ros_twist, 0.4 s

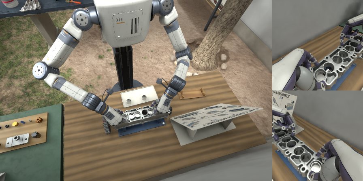R 517 -150 170, -16 48 -86, 95 31 0, 29, tips 15 16 124, 15 78 126, 6 44 74, -10 40 66, -22 39 59. L 529 19 169, -22 -45 -86, -90 43 0, 28, tips 13 -17 124, 15 -77 126, 6 -43 74, -10 -40 66, -22 -39 60. Base. Camera 787 -172 950, -46 16 -87, 31 95 1

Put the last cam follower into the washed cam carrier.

right_twist: {linear: {x: -0.156, y: 0.013, z: 0.044}, angular: {x: 0.00, y: 0.00, z: 0.00}}
right_gripper: {position: 0.030}
right_thumb: {thumb_x: 0.000, thumb_y: 0.000, thumb_z: 0.000}
right_index: {index_x: 0.000, index_y: 0.000, index_z: 0.000}
right_middle: {middle_x: 0.000, middle_y: 0.000, middle_z: 0.000}
right_ring: {ring_x: 0.000, ring_y: 0.000, ring_z: 0.000}
right_little: {little_x: 0.000, little_y: 0.000, little_z: 0.000}
left_twist: {linear: {x: -0.148, y: 0.010, z: 0.046}, angular: {x: 0.00, y: 0.00, z: 0.00}}
left_gripper: {position: 0.030}
left_thumb: {thumb_x: 0.004, thumb_y: 0.001, thumb_z: 0.000}
left_index: {index_x: 0.000, index_y: 0.000, index_z: 0.000}
left_middle: {middle_x: 0.000, middle_y: 0.000, middle_z: 0.000}
left_ring: {ring_x: 0.000, ring_y: 0.000, ring_z: 0.000}
left_little: {little_x: 0.000, little_y: 0.000, little_z: 0.000}
cmd_vel: {linear: {x: 0.000, y: 0.000}, angular: {z: 0.000}}
